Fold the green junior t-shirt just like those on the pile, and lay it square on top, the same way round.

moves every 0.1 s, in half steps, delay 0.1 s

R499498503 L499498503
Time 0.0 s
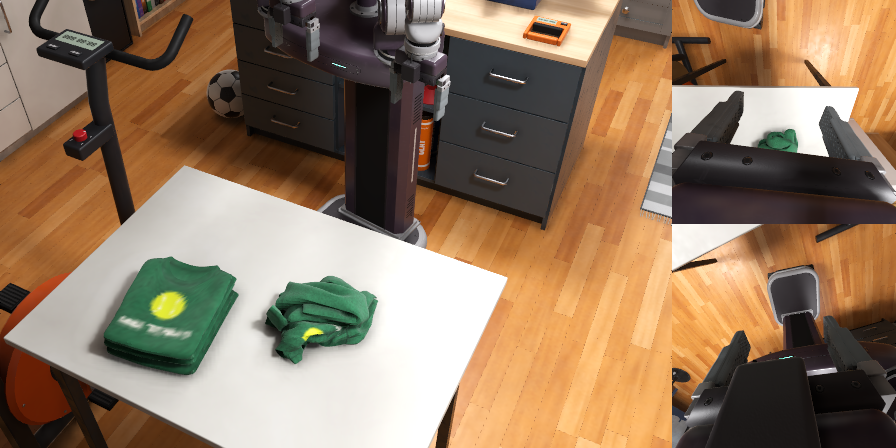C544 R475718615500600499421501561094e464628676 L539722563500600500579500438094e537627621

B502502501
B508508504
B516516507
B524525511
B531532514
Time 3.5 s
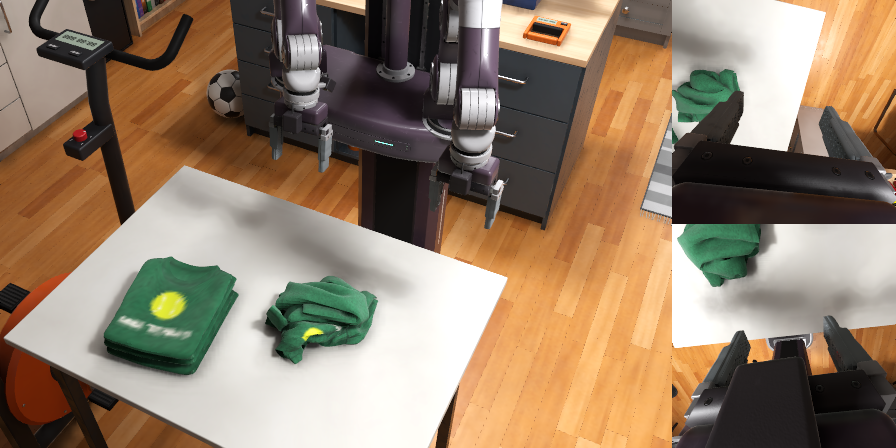C544 R477737535494598482409502541094e477628592 L552732491501600500588499453094e558629544

R421552510484496509500e478522485 L428528494e472512470
R421552510484494509500 L429528496
R422552511483494507500 L429528496
R423552513483496507500 L431528495
R431544511486496508500 L438522496
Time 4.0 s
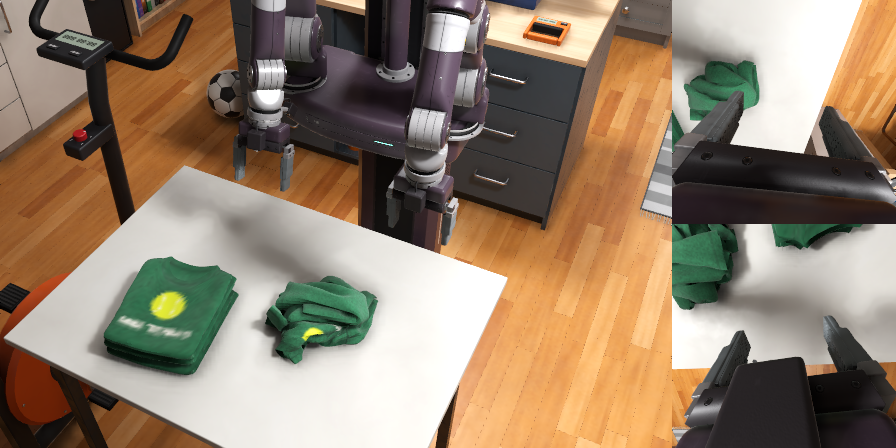C544 R456752537490594468407502536094e471635587 L533740489501600500588499453094e550632535

R441536510488498507500 L448520497
R446534509488498507500e476538502 L450520496
R437540510486496508500e456532479 L444522494
R429544508487496510500e441536469 L439524493
R433542507488498507500e439536472 L442522494
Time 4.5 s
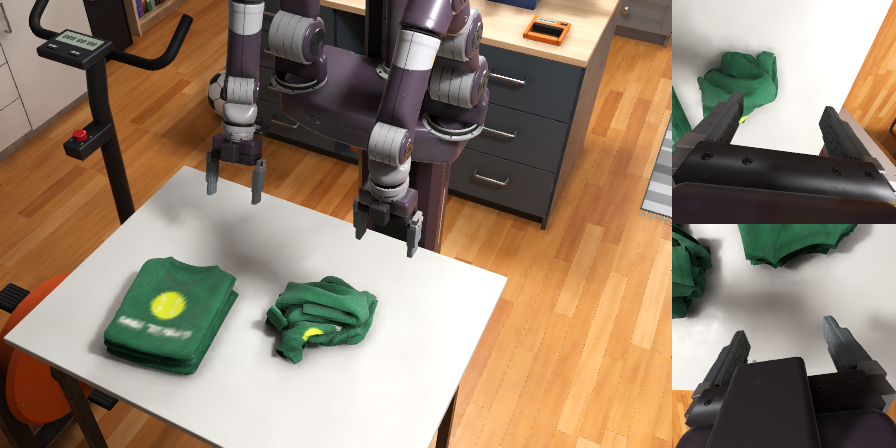C544 R440763539487589457405502532094e462647587 L518746487500600500588500453094e541637529

R443536509488498507500 L451520498500500500500
R456526508490498508500 L465514499
R472516507494500506500 L478508501
R488506502 L490502499
hold
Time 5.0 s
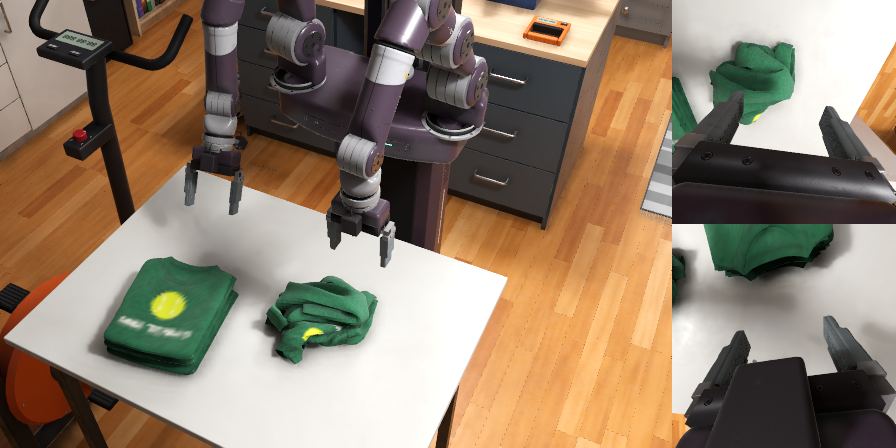C544 R428771540484585450405500531094e449655583 L507750486501600500588499453094e533642526

hold
R501498502
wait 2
L502498503
R502498503
hold
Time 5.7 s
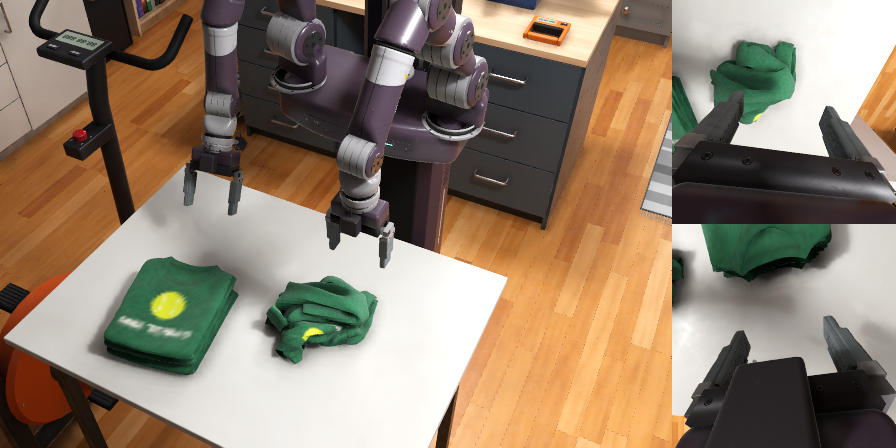C544 R427771540484585450405500531094e449656583 L507750486500600500588500453094e533642525

R501498502
hold
L503498501
R503494498500496500500
R510488492500492500500
R517482486503486501500
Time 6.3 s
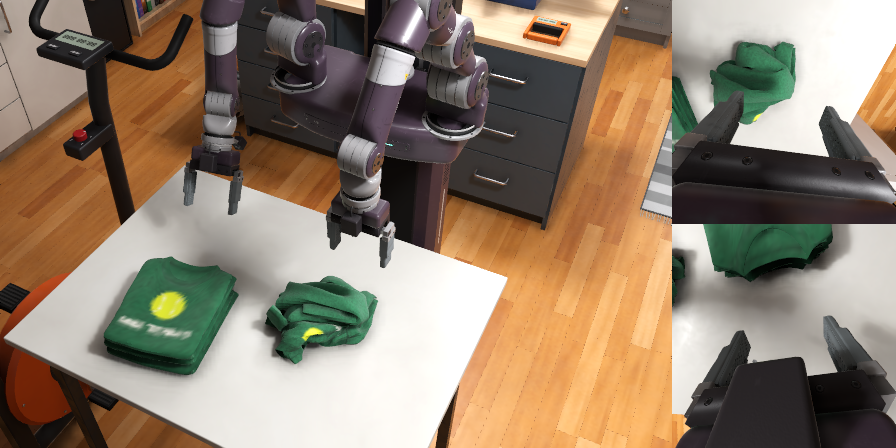C544 R428771540485585449404500529094e449655583 L507750486500600500588500453094e533642525

R522476478504480500500 L501498502
R528470473506472499500
R534468467506468499500 L501498502
R537470463506466499500
R540474462506464499500
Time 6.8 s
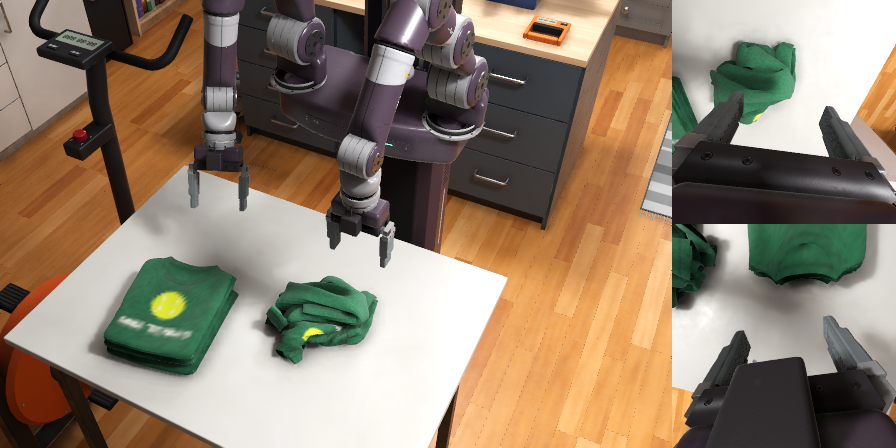C544 R435764533495587452400499507094e451649581 L507750486500600500588500453094e533642526

R542478461506462499500
R542482461506462499500
R540490462506462499500
R540494462506462499500
R540500462504464500500
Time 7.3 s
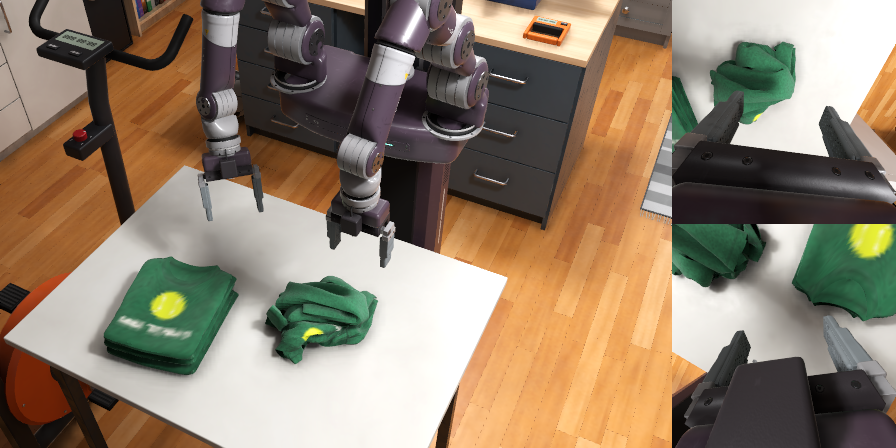C544 R446759522511591459404499472094e452644572 L507750486500600500588500453094e533642526

R540502462503464501500
R542506461504462503500
R542508461504462503500
R540512462504464503500
R539516463504466503500
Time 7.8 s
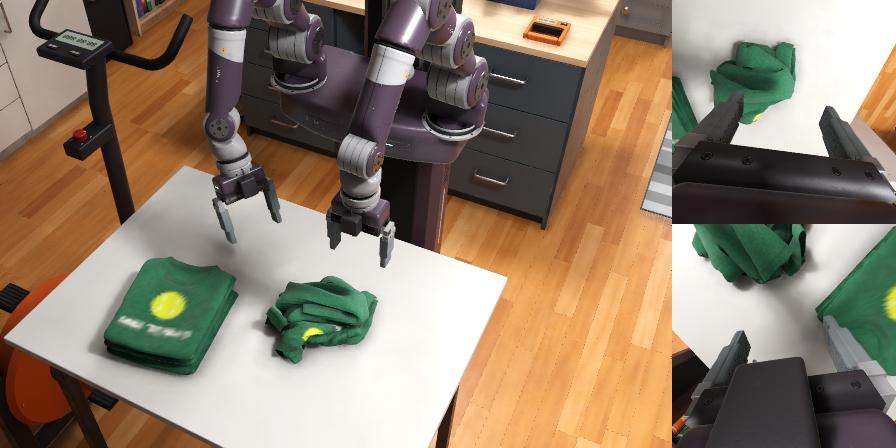C544 R457761511522593469419500442094e455647561 L507750486500600500588500453094e533642526

R536518466503468501500
R532518471501470502500
R526514477501478502500
R520512482501484502500
R511506491500490500500
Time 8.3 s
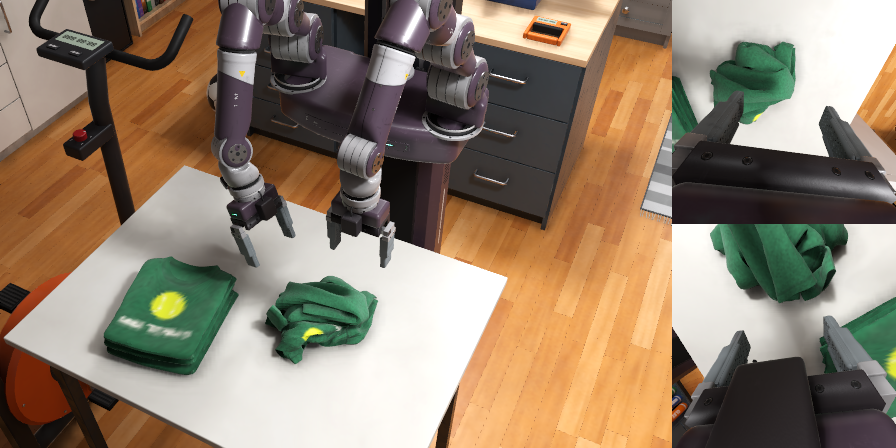C544 R465766503527594478436500423094e459653552 L507750486500600500588500453094e533642526

R505502497
hold
hold
R501498502500500500471
R503506498
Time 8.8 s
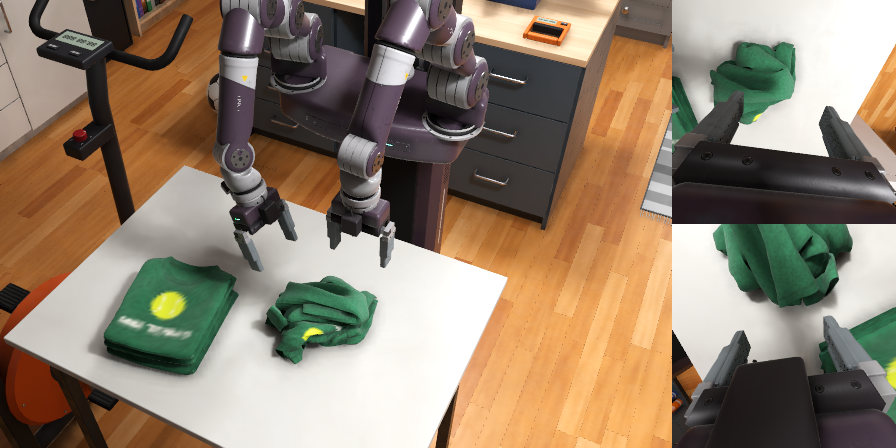C544 R466767502527594479439500421094e460655551 L507750486500600500588500453094e533642526

R508516493
R514528488498500501500
R516536484
R518540483
R517542486
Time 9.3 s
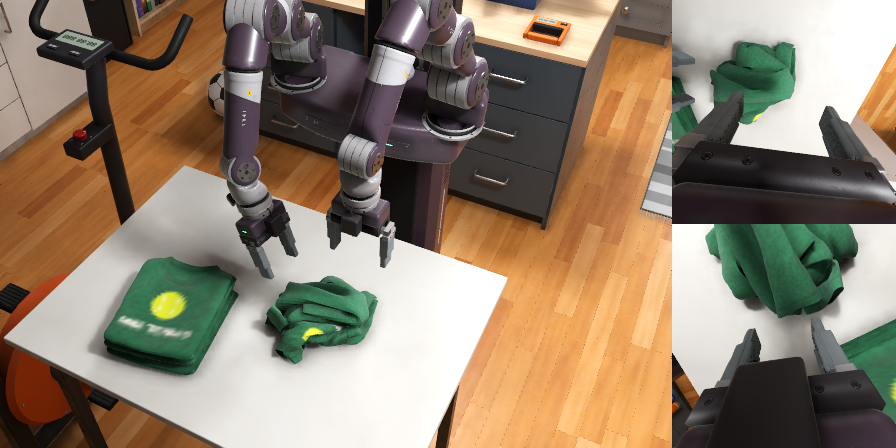C544 R469774499527594479439500421065e461660547 L507750486500600500588500453094e533642526

R517544489
R515544490
R513546490
R511544491498502501500
R509534495
